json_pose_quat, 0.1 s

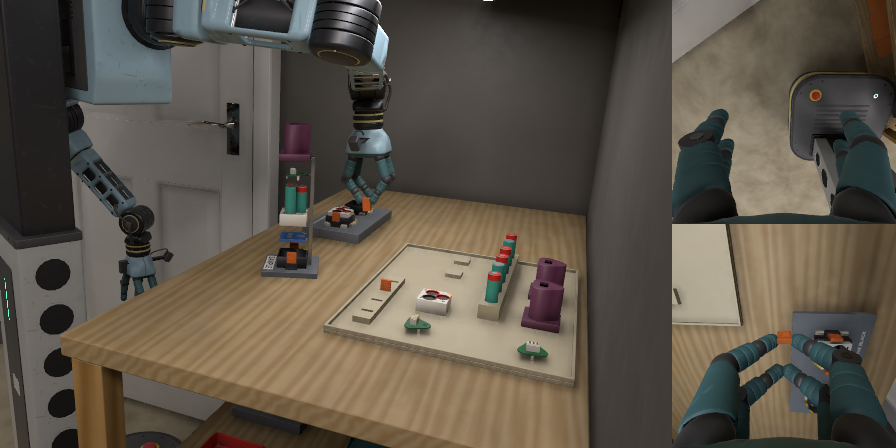R 442 -305 956, 4 -8 -100, -48 87 -9, 11, tips 19 -13 131, 19 14 131, -19 5 129, -19 -7 128. L 182 249 588, 0 0 -100, 0 -100 0, 112, tips 19 66 131, 19 -66 131, -19 -66 131, -19 66 131. Base. Camera -372 -1151 1224, 63 73 -27, 77 -64 5
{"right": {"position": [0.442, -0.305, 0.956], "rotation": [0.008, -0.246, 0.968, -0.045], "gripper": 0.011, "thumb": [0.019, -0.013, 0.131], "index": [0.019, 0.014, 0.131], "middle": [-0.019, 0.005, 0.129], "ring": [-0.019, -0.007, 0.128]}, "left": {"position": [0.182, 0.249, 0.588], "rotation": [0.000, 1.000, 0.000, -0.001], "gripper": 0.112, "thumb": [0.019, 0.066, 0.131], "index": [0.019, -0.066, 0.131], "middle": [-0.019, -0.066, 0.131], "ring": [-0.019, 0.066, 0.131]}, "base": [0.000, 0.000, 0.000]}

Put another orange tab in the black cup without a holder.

{"right": {"position": [0.481, -0.238, 0.957], "rotation": [0.016, -0.250, 0.967, -0.054], "gripper": 0.000, "thumb": [0.019, -0.004, 0.128], "index": [0.019, 0.002, 0.126], "middle": [-0.019, 0.000, 0.126], "ring": [-0.019, -0.002, 0.126]}, "left": {"rotation": [0.000, 1.000, 0.000, 0.000]}, "base": [0.000, 0.000, 0.001]}
